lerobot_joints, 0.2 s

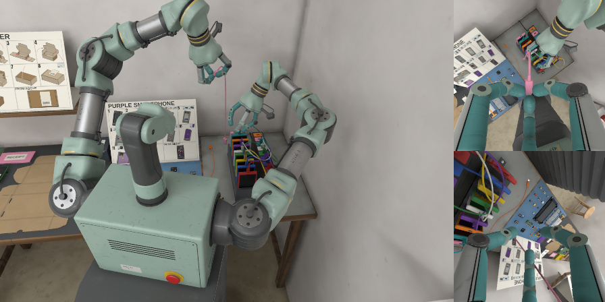R joints 104 30 -93 70 -89 113 68, 535 -119 336, -25 41 -88, -41 78 48, 43, tips 0 -30 147, 26 15 147, -26 15 147. L joints 130 7 -76 78 -117 125 -46, 460 -48 573, 38 -16 -91, 13 -97 22, 10, tips 0 14 133, 13 -8 132, -9 -5 130. Torso joints 420. Base. Camera -365 -230 1002, 74 12 -66, 18 -98 2
{"right_j1.pos": 103.9, "right_j2.pos": 30.0, "right_j3.pos": -92.7, "right_j4.pos": 70.5, "right_j5.pos": -88.8, "right_j6.pos": 112.9, "right_j7.pos": 68.4, "right_grip.pos": 31, "right_thumb_x.pos": 0.0, "right_thumb_y.pos": -29.9, "right_thumb_z.pos": 146.6, "right_index_x.pos": 25.7, "right_index_y.pos": 14.7, "right_index_z.pos": 146.5, "right_middle_x.pos": -25.6, "right_middle_y.pos": 15.0, "right_middle_z.pos": 146.5, "left_j1.pos": 130.1, "left_j2.pos": 7.5, "left_j3.pos": -75.7, "left_j4.pos": 78.4, "left_j5.pos": -117.1, "left_j6.pos": 124.7, "left_j7.pos": -45.6, "left_grip.pos": 7, "left_thumb_x.pos": 0.0, "left_thumb_y.pos": 14.0, "left_thumb_z.pos": 133.0, "left_index_x.pos": 12.5, "left_index_y.pos": -8.2, "left_index_z.pos": 132.3, "left_middle_x.pos": -8.8, "left_middle_y.pos": -5.2, "left_middle_z.pos": 129.7, "t1.pos": 419.6, "forward.pos": 0.0, "left.pos": 0.0, "turn_left.pos": 0.0}

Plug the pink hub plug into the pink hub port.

{"right_j1.pos": 102.2, "right_j2.pos": 28.9, "right_j3.pos": -91.4, "right_j4.pos": 70.7, "right_j5.pos": -88.1, "right_j6.pos": 110.6, "right_j7.pos": 71.7, "right_grip.pos": 31, "right_thumb_x.pos": 0.0, "right_thumb_y.pos": -30.2, "right_thumb_z.pos": 146.7, "right_index_x.pos": 26.1, "right_index_y.pos": 14.8, "right_index_z.pos": 146.6, "right_middle_x.pos": -26.4, "right_middle_y.pos": 15.5, "right_middle_z.pos": 146.7, "left_j1.pos": 132.0, "left_j2.pos": 9.1, "left_j3.pos": -73.7, "left_j4.pos": 79.1, "left_j5.pos": -117.9, "left_j6.pos": 122.5, "left_j7.pos": -49.0, "left_grip.pos": 0, "left_thumb_x.pos": 0.0, "left_thumb_y.pos": 11.0, "left_thumb_z.pos": 131.6, "left_index_x.pos": 9.4, "left_index_y.pos": -3.4, "left_index_z.pos": 129.2, "left_middle_x.pos": -8.8, "left_middle_y.pos": -5.2, "left_middle_z.pos": 129.7, "t1.pos": 419.4, "forward.pos": 0.0, "left.pos": -0.1, "turn_left.pos": 0.0}
